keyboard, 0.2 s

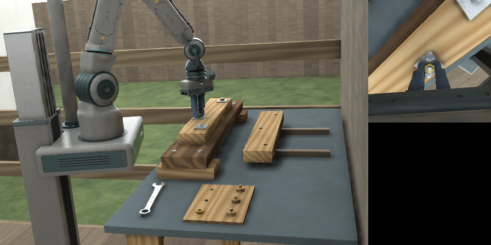R 16 420 1632, -1 100 0, -79 0 -61, 16. Base. Camera 553, -2 27 96, 100 8 0

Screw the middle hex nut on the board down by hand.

> k1 e24 x4
